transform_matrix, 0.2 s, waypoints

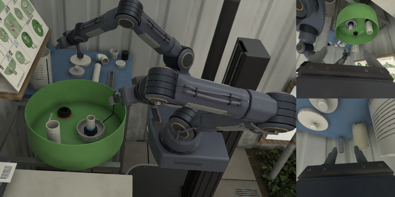R 614 -383 944, 51 -54 -67, 73 69 0, 51. L 274 272 1182, 26 -63 -73, 93 38 0, 110. Base. Camera 307 965 1749, -9 -77 -63, -99 1 13
right matrix: -0.461 0.728 0.507 0.614 0.490 0.685 -0.539 -0.383 -0.740 0.000 -0.673 0.944; gripper: 0.051
left matrix: -0.277 0.926 0.257 0.274 0.675 0.377 -0.634 0.272 -0.684 -0.002 -0.730 1.182; gripper: 0.110
base: 0.000 0.000 0.000

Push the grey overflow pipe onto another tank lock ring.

right matrix: -0.516 0.589 0.622 0.652 0.380 0.808 -0.450 -0.474 -0.768 0.004 -0.641 0.937
left matrix: -0.277 0.926 0.257 0.273 0.676 0.377 -0.633 0.272 -0.683 -0.001 -0.731 1.182
base: -0.001 0.000 0.000
